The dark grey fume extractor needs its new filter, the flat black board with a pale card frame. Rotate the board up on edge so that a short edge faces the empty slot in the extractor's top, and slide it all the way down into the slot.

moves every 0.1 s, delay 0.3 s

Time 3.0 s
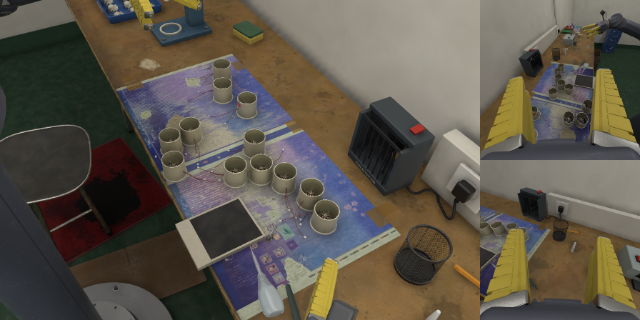C548 R545636307565527571574499432110e431642230 L466610454570524432432494427110e343623500

hold
L505505496500501498500
L513512490501502495500
L520519484502503493500
L523524478503503491500
L525527471504503490500
L526528465505503489500
L524527460505502489500
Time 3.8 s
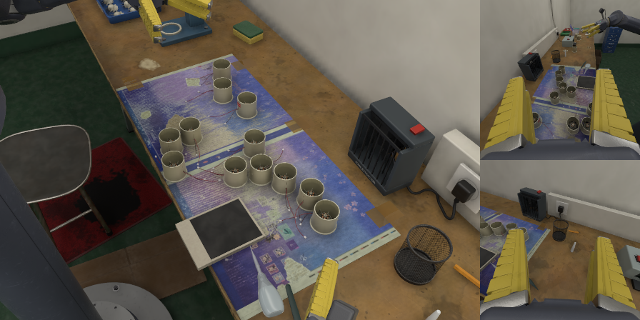C548 R545636307566527571574499432110e431642230 L472616449569520430429500430110e348627498

L521525456505502489500
L518521453505502489500
L515518451505502489500e520528470
L511516449505502489500e517527468
L508514448506502489500e515524468
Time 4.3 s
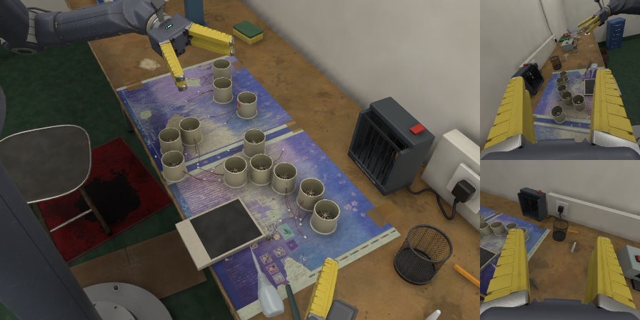C548 R545636307566527571574499432110e431642230 L484630429569511428428520434110e360642488

L505512447506502488500
L501509446507502488500
L497508446507501487500
L493507447508500487500
L489508447509500486500
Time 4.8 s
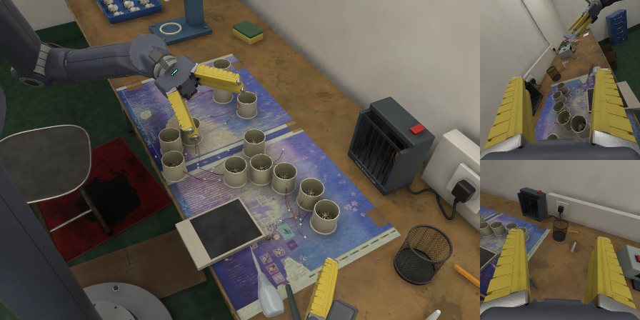C548 R545636307566527571574499432110e431642230 L489637402567503426432542440110e369656472

L485508449510499485460
L482511453511498485460
L479513458511497486460
L477517464512497487500
L476521469513496488460
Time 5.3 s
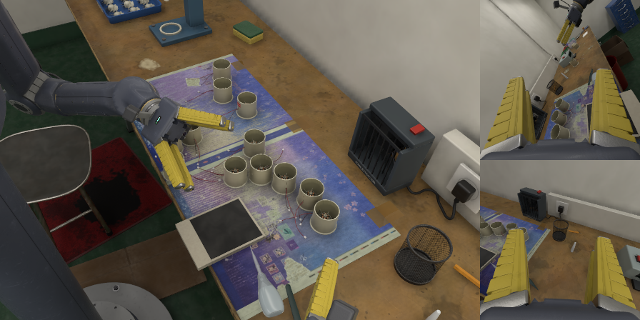C548 R545636307565527571574499432110e431642230 L484641374568497427447567448110e369664455

L476525475514495488466
L476529480514495489500
L477534484515495490500
L478537487515494490500
L480540491515494491500
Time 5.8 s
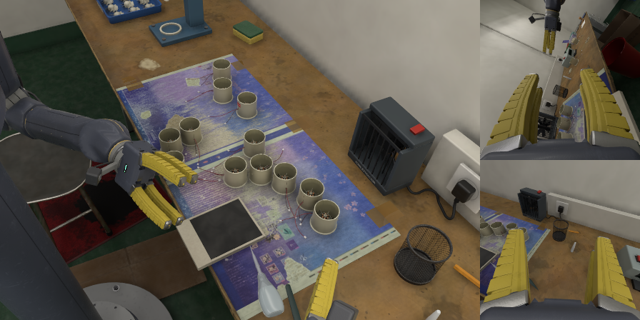C548 R545636307565527571574499432110e431642230 L472652358573497432469587463071e356665443

L481544494515494491500
L484542496514494491500
L487538497513495492500
L491531499511496493500e501500500
L494526500508497494500
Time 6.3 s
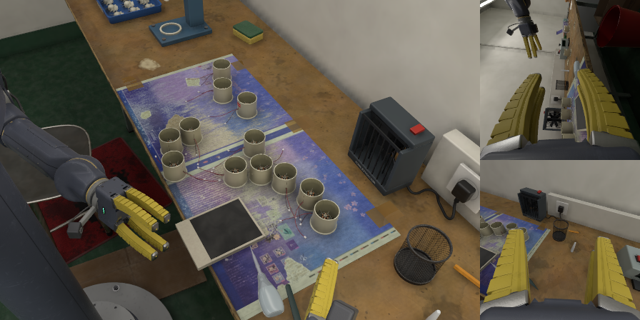C548 R545636307565527571574499432110e431642230 L461672352580500440489598486062e346663441

L497517501505498496500
hold
L500501500
hold
hold
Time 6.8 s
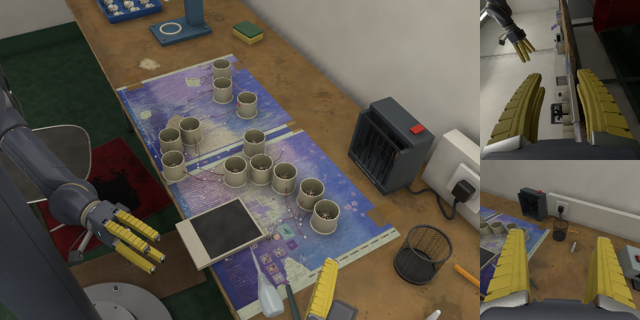C548 R545636307565527571574499432110e431642230 L457686352583499445501600500062e347663441

L503503502500497500500
L508508505500494500500
L514511508500491500500
L518512511500489500484
L520510512500488501500
L520508513500488501469
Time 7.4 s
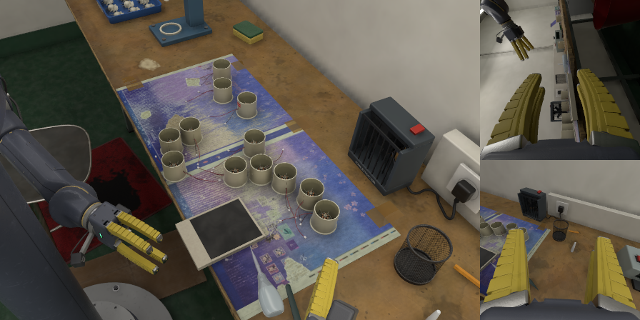C548 R545636307565527571574499432110e431642230 L458687353585500448500600500062e346663438

L519506511500489500500
L515504509500491500500
L511502507
L507500505
L505500503
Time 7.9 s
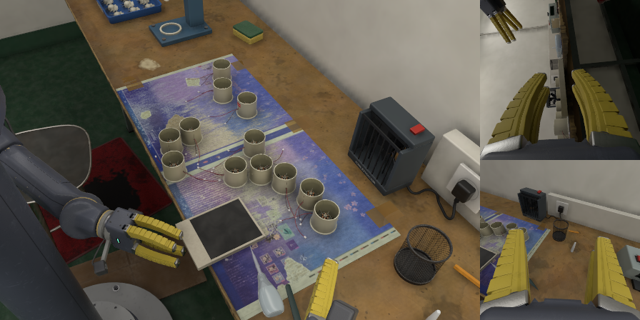C548 R545636307565527571574499432110e431642230 L468692359594500466500600500037e345665425

L502500501500499500500
hold
L500500500500500500468
hold
hold
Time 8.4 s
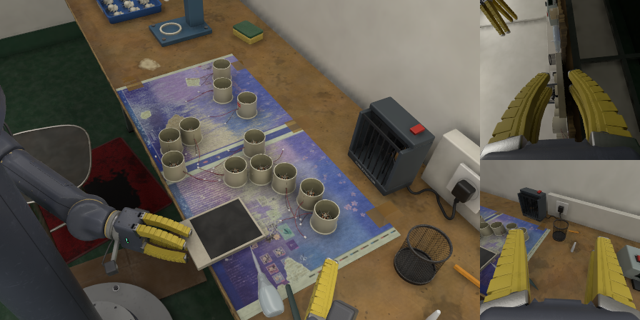C548 R545636307565527571574499432110e431642230 L472692361595500470500600500032e346665422

hold
hold
hold
hold
hold
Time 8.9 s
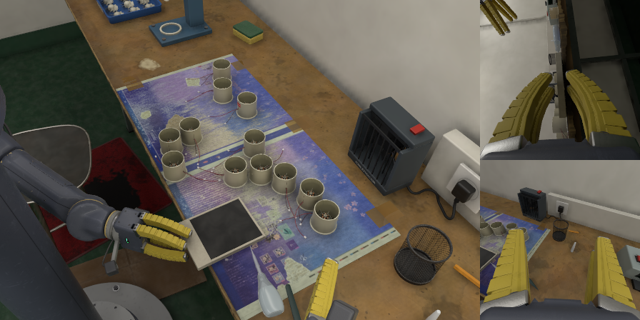C548 R545636307565527571574499432110e431642230 L472692361595500470500600500017e346665422

hold
hold
L500489500
L500478500
L500467500
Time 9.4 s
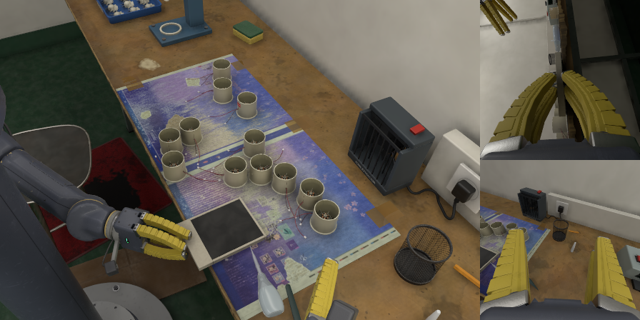C548 R545636307565527571574499432110e431642230 L472692361595500470500600500007e346665422

L499461499
L497453500498503499500
L495448502495506498500
L494450506492511499500
L494456509490515500500
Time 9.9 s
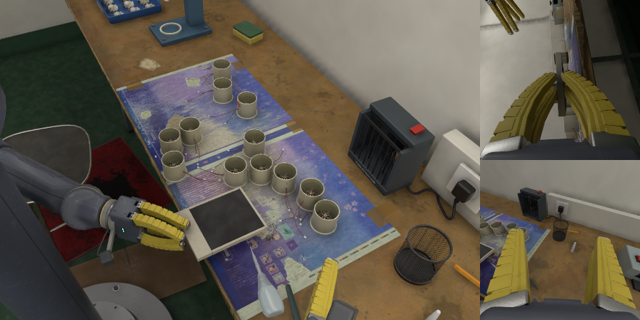C548 R545636307565527571574499432110e431642230 L472680361595500470500600500007e339663415

L499464515490517501500
L505470520491517503500
L512474524492517505500
L518477527494517507500e547500567
L526478531496516509500e555496566
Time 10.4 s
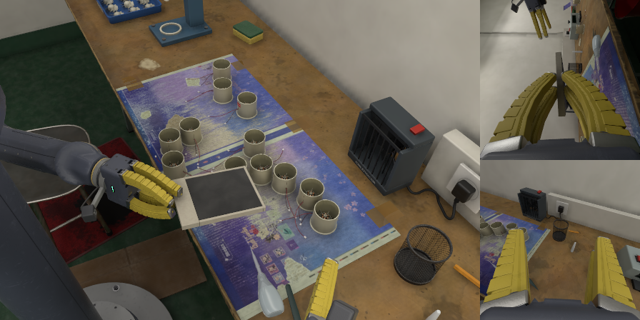C548 R545636307565527571574499432110e431642230 L470656365587496452497599487007e338662427

L531478533497515510500e560492562
L535477534498513512500
L537477533499511513500
L538477532500508513500
L539476532501506513500
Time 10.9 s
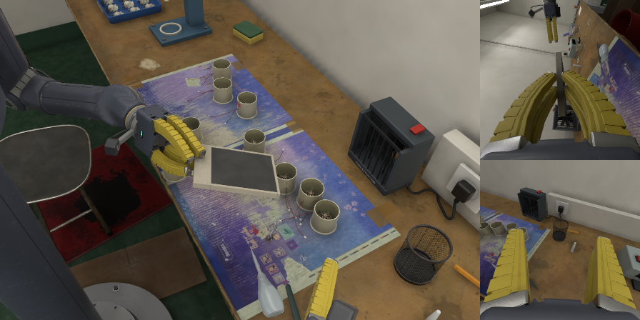C548 R545636307566527571574499432110e431642230 L480644379570501429478596480007e363661460

L540475530501504514500
L540474529501503515500
L540474527501501515500
L541473526500500515500
L542473524500499516500e552471512
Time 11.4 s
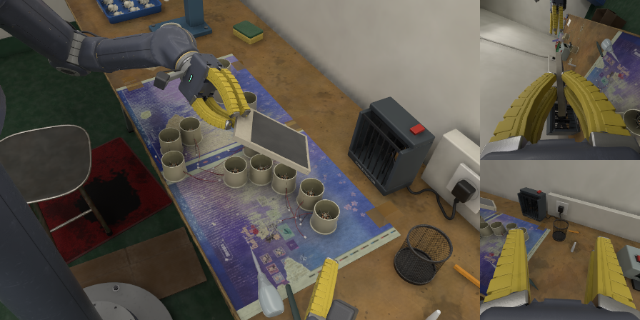C548 R545636307566527571574499432110e431642230 L500631396556517419453587485007e394651480

L543473522500498517500e552469508
L545474519500496518500e552467505
L546476516500495518500e552465502
L546479512500495518500e550465497
L545482510500494518500e549465493
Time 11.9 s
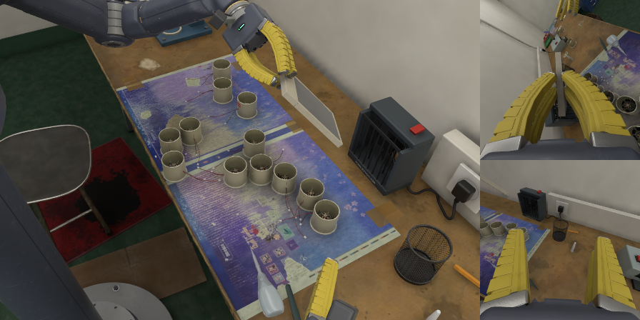C548 R545636307566527571574499432110e431642230 L522618409549532419430570486007e422635489

L545486507501493518500e547465489
L544489503502493518500e545465486
L544493501502492518500
L543496500502491518500
L543501499502491517500
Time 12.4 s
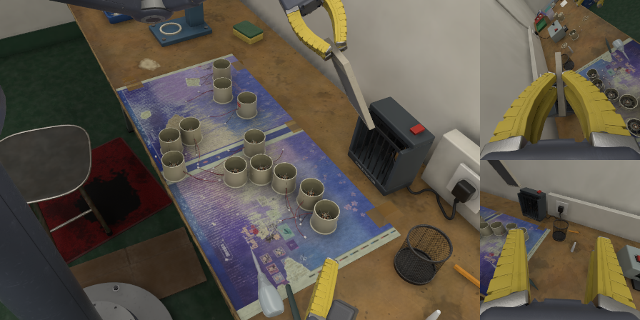C548 R545636307566527571574499432110e431642230 L546607415542548423412543478007e448617486

L542504498503491516500
L537506498503491514500
L531507500502492512500
L523507501501493509500
L517506500501495507500
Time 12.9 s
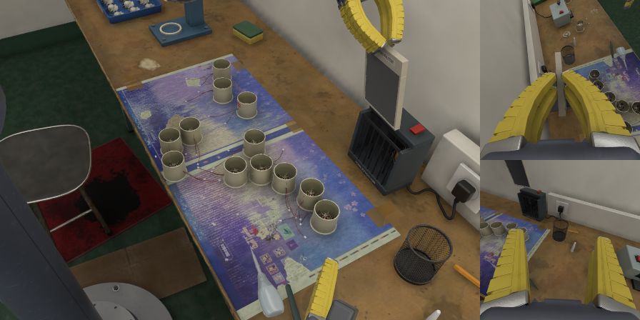C548 R545636307566527571574499432110e431642230 L569606414535563430407514467007e469598475

L509503500501497504500
L503502500
hold
hold
L500505499
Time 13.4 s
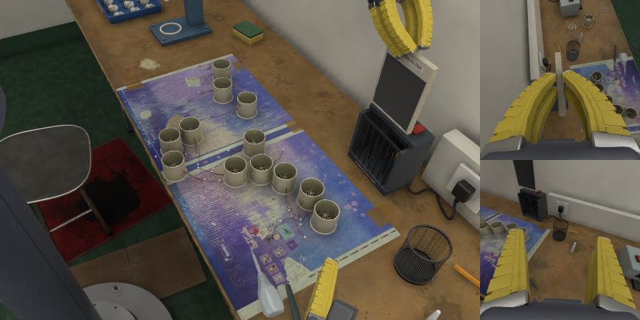C548 R545636307566527571574499432110e431642230 L580608414531569435410500457007e479588465

L501511499
L501515500
L500515500
L499514500
L500513500e499510496
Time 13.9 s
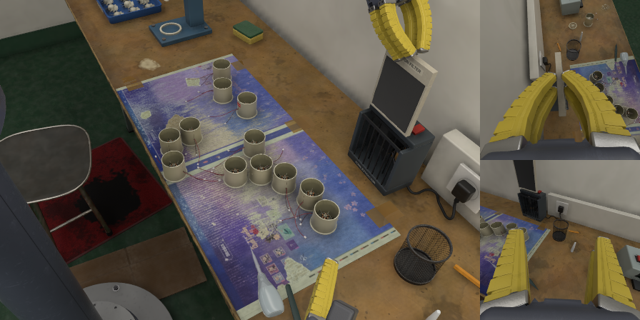C548 R545636307565527571574499432110e431642230 L580611414531570435410500457007e479590464

L500513500
L500515500
L500518500
L500522500
L500528499
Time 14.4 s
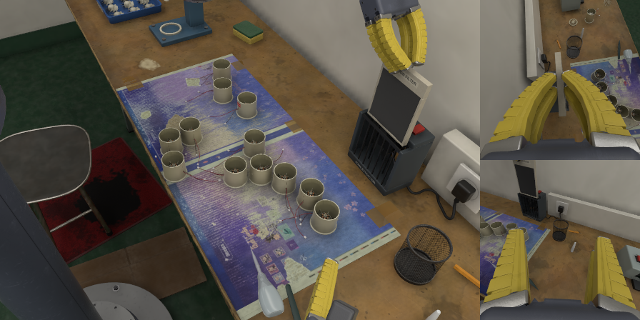C548 R545636307565527571574499432110e431642230 L580618414531569435410500457007e478594463

L500532500
L500533500
L500532500
L500530500
L500526500
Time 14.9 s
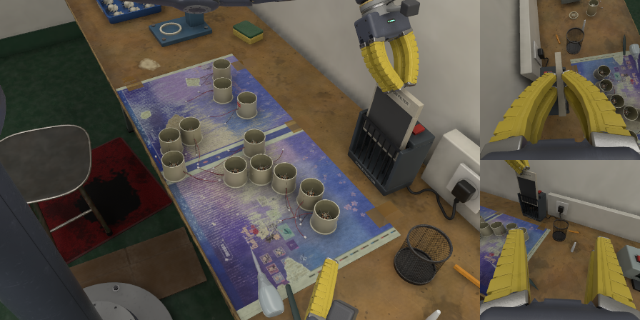C548 R545636307565527571574499432110e431642230 L580631414531569435410500457007e477600461

L500522500
L500516500
L500511500
L500507501
L500505501
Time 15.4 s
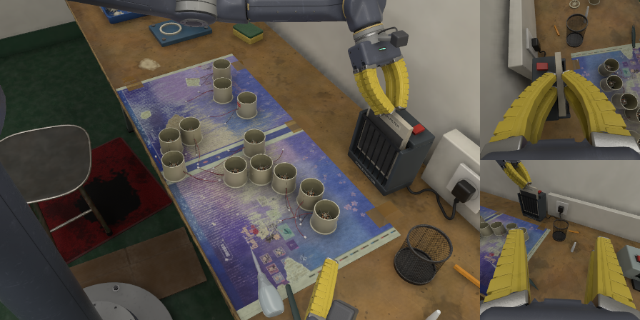C548 R545636307565527571574499432110e431642230 L580645414531569435410500457007e476605458

L500503500
hold
hold
L500501500500500500521
hold
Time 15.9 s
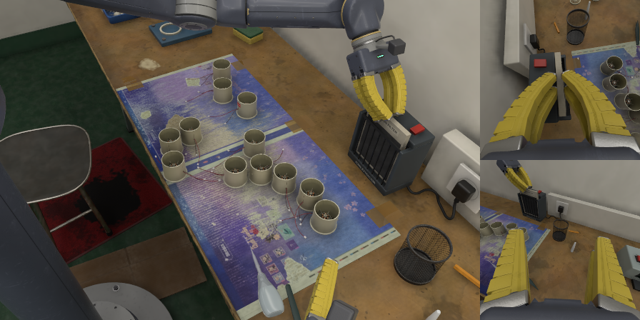C548 R545636307565527571574499432110e431642230 L580649414531569435410500457007e476606457

L500500500
L500499500
L499490500
L496481500500500500540
L491471500499500500540e494499514
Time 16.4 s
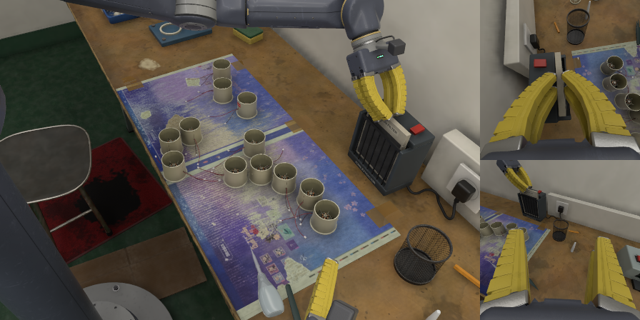C548 R545636307565527571574499432110e431642230 L580649414531570435410501457007e475606457

L484468500499500500540e489502519
L475469500500500500540e483506526
L467473500500501500540
L463480500499501501530
L464486499
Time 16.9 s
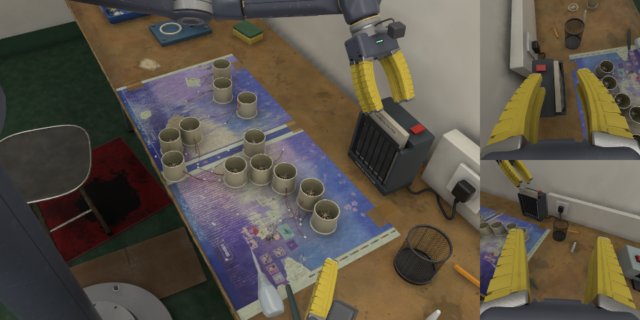C548 R545636307565527571574499432110e431642230 L576638414531569435410500457066e473606463

L468490499
L474494499
L485498500
L494500500500501500500
hold
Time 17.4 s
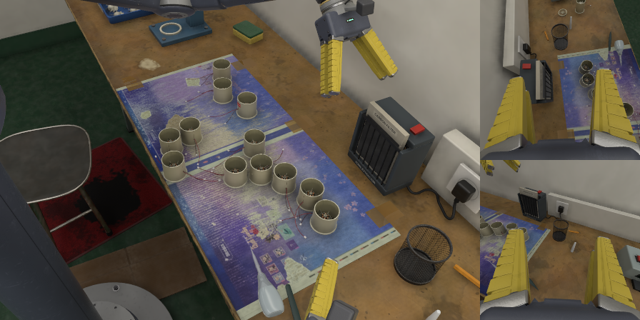C548 R545636307565527571574499432110e431642230 L559628414531570435410500457110e461611477

hold
hold
hold
hold
hold
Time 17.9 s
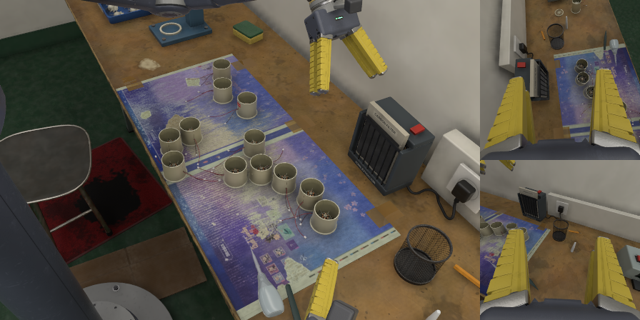C548 R545636307565527571574499432110e431642230 L555628414531570435410500457110e459611480

hold
hold
hold
hold
hold
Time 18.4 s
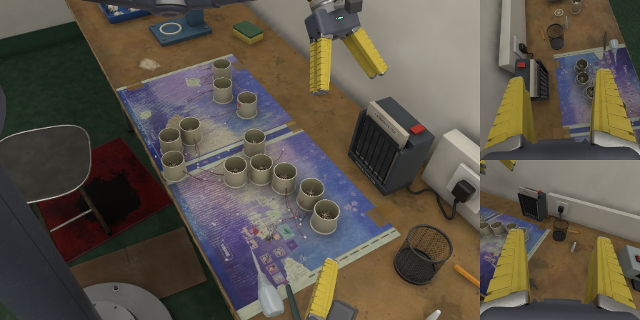C548 R545636307565527571574499432110e431642230 L555628414531569435410500457110e459611480

done
